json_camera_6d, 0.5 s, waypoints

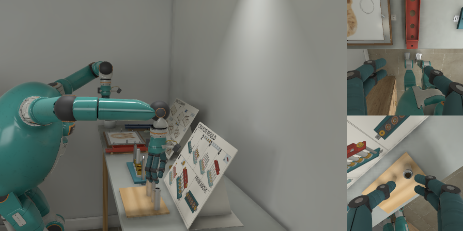R -57 214 1213, -4 98 20, -40 17 -90, 34, tips 0 -26 146, 12 25 147, -12 25 147. L -365 -18 1856, -4 98 18, 21 19 -96, 70, tips 0 44 146, 12 -43 147, -12 -43 147. Camera 1392, 4 -98 -19
{"right": {"position": [-0.057, 0.214, 1.213], "rotation": [0.917, 0.117, -0.381, -0.396, 0.168, -0.903], "gripper": 0.034, "thumb": [0.000, -0.026, 0.146], "index": [0.012, 0.025, 0.147], "middle": [-0.012, 0.025, 0.147]}, "left": {"position": [-0.365, -0.018, 1.856], "rotation": [0.977, -0.001, 0.213, 0.210, 0.189, -0.959], "gripper": 0.070, "thumb": [0.000, 0.044, 0.146], "index": [0.012, -0.043, 0.147], "middle": [-0.012, -0.043, 0.147]}}

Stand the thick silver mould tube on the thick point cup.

{"right": {"position": [-0.055, 0.232, 1.210], "rotation": [0.918, 0.111, -0.381, -0.395, 0.165, -0.904], "gripper": 0.034, "thumb": [0.000, -0.026, 0.146], "index": [0.012, 0.025, 0.147], "middle": [-0.012, 0.025, 0.147]}, "left": {"position": [-0.364, -0.018, 1.856], "rotation": [0.977, 0.000, 0.214, 0.210, 0.189, -0.959], "gripper": 0.070, "thumb": [0.000, 0.044, 0.146], "index": [0.012, -0.043, 0.147], "middle": [-0.012, -0.043, 0.147]}}
